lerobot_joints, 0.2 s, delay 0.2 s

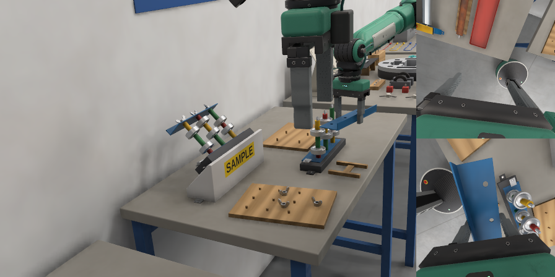R joints 97 56 -106 122 -93 78 -3, 480 -247 178, 0 1 -100, 93 -37 0, 63. L joints 24 110 -6 103 113 -104 11, 392 580 454, 0 0 -100, 0 -100 0, 110. Torso joints 727. Base. Camera 264 1134 611, 43 -84 -32, -90 -43 -10
{"right_j1.pos": 96.7, "right_j2.pos": 56.1, "right_j3.pos": -106.4, "right_j4.pos": 122.1, "right_j5.pos": -92.7, "right_j6.pos": 78.4, "right_j7.pos": -2.8, "right_grip.pos": 57, "left_j1.pos": 24.0, "left_j2.pos": 109.9, "left_j3.pos": -5.8, "left_j4.pos": 103.1, "left_j5.pos": 112.7, "left_j6.pos": -103.7, "left_j7.pos": 10.7, "left_grip.pos": 100, "t1.pos": 727.1, "forward.pos": 0.0, "left.pos": 0.0, "turn_left.pos": 0.0}

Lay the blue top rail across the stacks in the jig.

{"right_j1.pos": 99.2, "right_j2.pos": 59.5, "right_j3.pos": -105.7, "right_j4.pos": 120.1, "right_j5.pos": -89.9, "right_j6.pos": 80.6, "right_j7.pos": 39.0, "right_grip.pos": 48, "left_j1.pos": 23.7, "left_j2.pos": 110.1, "left_j3.pos": -5.5, "left_j4.pos": 102.9, "left_j5.pos": 112.9, "left_j6.pos": -103.8, "left_j7.pos": 10.6, "left_grip.pos": 100, "t1.pos": 724.2, "forward.pos": 0.0, "left.pos": 0.0, "turn_left.pos": 0.0}
